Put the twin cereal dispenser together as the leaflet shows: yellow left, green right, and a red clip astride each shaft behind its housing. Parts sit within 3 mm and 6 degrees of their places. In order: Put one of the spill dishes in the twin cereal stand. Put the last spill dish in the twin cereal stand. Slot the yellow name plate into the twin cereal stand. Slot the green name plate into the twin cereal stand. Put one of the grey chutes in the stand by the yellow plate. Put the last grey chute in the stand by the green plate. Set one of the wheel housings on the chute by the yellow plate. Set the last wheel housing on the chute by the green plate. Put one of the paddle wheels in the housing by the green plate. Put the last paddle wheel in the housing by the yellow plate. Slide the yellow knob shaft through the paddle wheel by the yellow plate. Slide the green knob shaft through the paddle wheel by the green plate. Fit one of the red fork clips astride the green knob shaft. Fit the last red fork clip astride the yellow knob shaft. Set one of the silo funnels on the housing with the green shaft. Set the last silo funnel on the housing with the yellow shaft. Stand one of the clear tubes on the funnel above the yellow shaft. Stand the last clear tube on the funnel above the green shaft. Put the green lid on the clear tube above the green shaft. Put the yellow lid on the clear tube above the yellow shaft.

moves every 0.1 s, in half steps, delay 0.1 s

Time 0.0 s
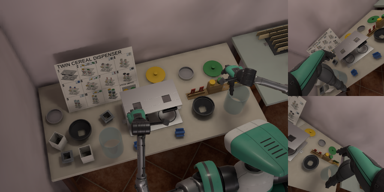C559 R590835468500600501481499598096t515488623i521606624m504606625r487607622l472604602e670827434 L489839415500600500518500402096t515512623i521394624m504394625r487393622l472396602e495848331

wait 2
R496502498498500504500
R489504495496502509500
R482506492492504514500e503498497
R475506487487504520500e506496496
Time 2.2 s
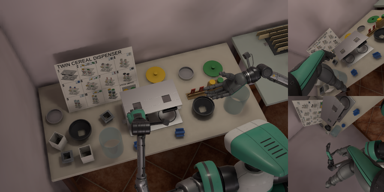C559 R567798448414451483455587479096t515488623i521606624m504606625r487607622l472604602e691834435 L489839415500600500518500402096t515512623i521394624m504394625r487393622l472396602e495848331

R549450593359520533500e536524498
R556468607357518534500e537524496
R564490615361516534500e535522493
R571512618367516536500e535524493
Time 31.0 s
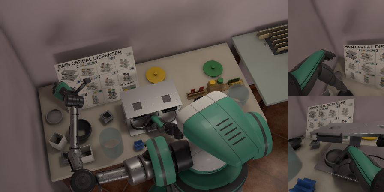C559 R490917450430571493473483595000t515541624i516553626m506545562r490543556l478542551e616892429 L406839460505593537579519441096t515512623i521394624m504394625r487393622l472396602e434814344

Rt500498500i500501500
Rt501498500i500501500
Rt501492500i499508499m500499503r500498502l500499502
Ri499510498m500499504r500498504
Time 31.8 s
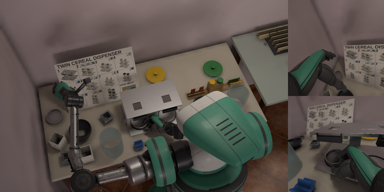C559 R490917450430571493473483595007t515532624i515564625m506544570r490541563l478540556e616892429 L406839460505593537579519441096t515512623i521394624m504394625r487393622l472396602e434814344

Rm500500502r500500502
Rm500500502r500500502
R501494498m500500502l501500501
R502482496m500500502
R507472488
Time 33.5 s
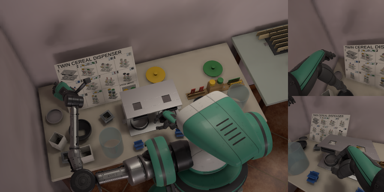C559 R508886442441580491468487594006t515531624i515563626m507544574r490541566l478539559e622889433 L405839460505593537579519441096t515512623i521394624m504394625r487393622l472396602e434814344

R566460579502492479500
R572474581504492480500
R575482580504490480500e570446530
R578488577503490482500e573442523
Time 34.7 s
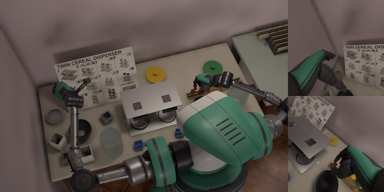C559 R563876485483598492444497583006t515531624i515563626m507544574r490541566l478539559e661855441 L406839460505593537579519441096t515512623i521394624m504394625r487393622l472396602e434814344

R582500553511486481500
R568504549510488482500
R550504541508492486500
R531504529507496490500
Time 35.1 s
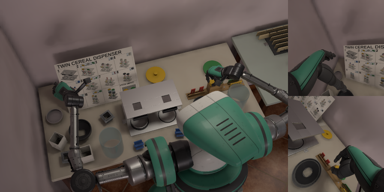C559 R580876496497600498436499577006t515531624i515563626m507544574r490541566l478539559e669845435 L406839460505593537579519441096t515512623i521394624m504394625r487393622l472396602e434814344

hold
hold
hold
R500500500
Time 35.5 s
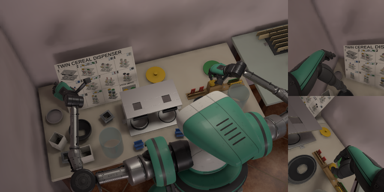C559 R583877498500600500435500576006t515531624i515563626m507544574r490541566l478539559e670844435 L406839460505593537579519441096t515512623i521394624m504394625r487393622l472396602e434814344

hold
R500490500e498492499 L501490498e501490498
R501472498e497484497 L501472498e502474496
R501454498503498499500e493478495 L500454496502500501500e499464497
R501450498e491474496 L502448496e498462499
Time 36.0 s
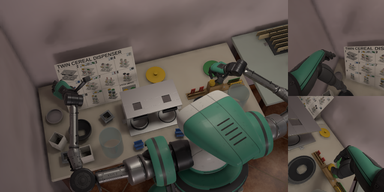C559 R583873499500600500435500576006t515531624i515563626m507544574r490541566l478539559e669842435 L406835460505593537579519441096t515512623i521394624m504394625r487393622l472396602e434812344

R500446500e490472498 L500446500e497464503
R500456500e490474498 L499458502e496470505
R499464502e491476496 L498464504e496470505
R499476502e492476492 L499476502498500499500e499468502
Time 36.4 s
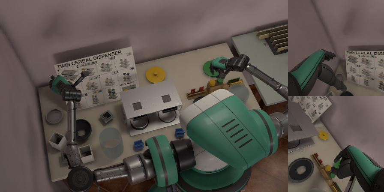C559 R583862498500600501435499576006t515531624i515563626m507544574r490541566l478539559e667837434 L406824460505593537579519441096t515512623i521394624m504394625r487393622l472396602e434805344

R500492500498500499500e493488495 L499492502e499476502
Le500490500
hold
hold
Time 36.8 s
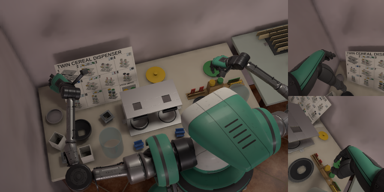C559 R583860498500600500435500576006t515531624i515563626m507544574r490541566l478539559e666834433 L405822460505593536579519441096t515512623i521394624m504394625r487393622l472396602e433800344

hold
hold
B495505500
B486512500
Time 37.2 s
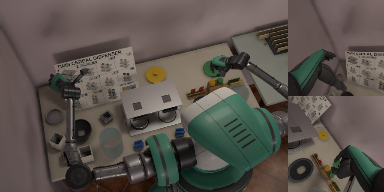C559 R583860499500600500435500576006t515531624i515563626m507544574r490541566l478539559e666834433 L405822460505593537579519441096t515512623i521394624m504394625r487393622l472396602e434800344

B477519500
B472524501
R496492489 B471526501
B474523500
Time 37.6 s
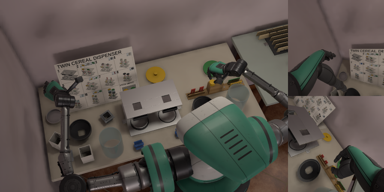C559 R577860487500600500435500576006t515531624i515563626m507544574r490541566l478539559e661834423 L400822448505593537579519441096t515512623i521394624m504394625r487393622l472396602e429800334

B481516500
B491508500
hold
hold
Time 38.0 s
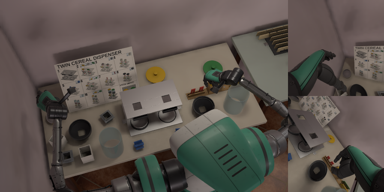C559 R573860477501600501435500576006t515531624i515563626m507544574r490541566l478539559e656834413 L395822439505593537579519442096t515512623i521394624m504394625r487393622l472396602e424800324

hold
hold
hold
hold
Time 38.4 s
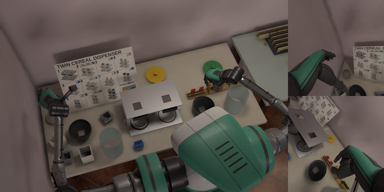C559 R574860479500600500435500576006t515531624i515563626m507544574r490541566l478539559e657834414 L396822440505593537579519441096t515512623i521394624m504394625r487393622l472396602e424800325

hold
hold
hold
Li499500500m500510500r500504501
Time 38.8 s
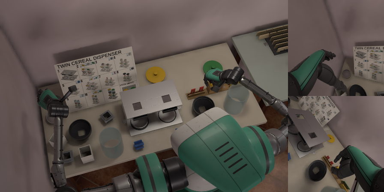C559 R574860479500600500435500576006t515531624i515563626m507544574r490541566l478539559e657834413 L396822440505593537579519441096t515512623i521394624m504394625r487393622l472396602e424800324

Li497500500m500534493r500524499l501512505
Li495500500m501555471r501558481l505543504
Li495500500m502548457r502559455l507562480
Lm502526462r503537451l505549456
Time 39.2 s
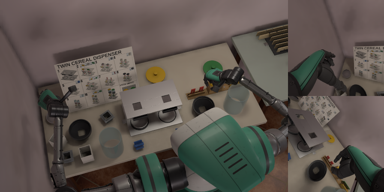C559 R574860479500600500435500576006t515531624i515563626m507544574r490541566l478539559e657834413 L396822440505593537579519441079t515512623i517395624m505442607r488439613l475426609e424800324

Lm501507480l503521459
Lm501503492l501502478
Lm500500495r500500497l500499492
Lm500500496r500500498l501500498
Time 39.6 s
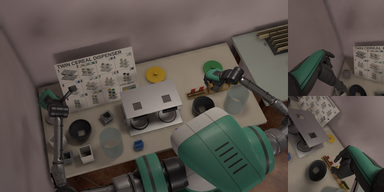C559 R574860479500600500435500576006t515531624i515563626m507544574r490541566l478539559e657834413 L396822440505593537579519441072t515512623i515395624m506457577r490461571l479462563e424800324

Lr500500498l500500498
Lr500500498
Lr500500498
L500502500t500496501i500509502r500499498l500500499
L497512503503498499500t500491502i500515502r500499498
L493526506503494497500t500489501i500516501
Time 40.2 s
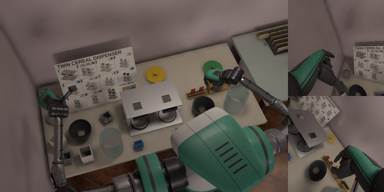C559 R574860479500600500435500576006t515531624i515563626m507544574r490541566l478539559e657834413 L396822440505593537579519441070t515511623i515397624m506456574r490460567l479461560e424800324

L492536509503492497500t500487500i500512500
L490544513505490498500t500490500i500511500
L487554516506488496500t500489500i500512500
L486562518507486494500t500488500i500511500
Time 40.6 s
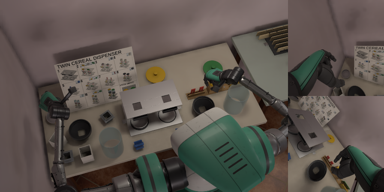C559 R574860479500600500435500576006t515531624i515563626m507544574r490541566l478539559e657834413 L394829442505592540582519446045t515496624i515416626m506456574r490460566l479461560e424801325

L485566520507484494500t500490500i500512500
L483568519509484495500t500490500i500513500
L485568520508484497500t500491500i500506500
L485568520508486497500t500490500i500506500
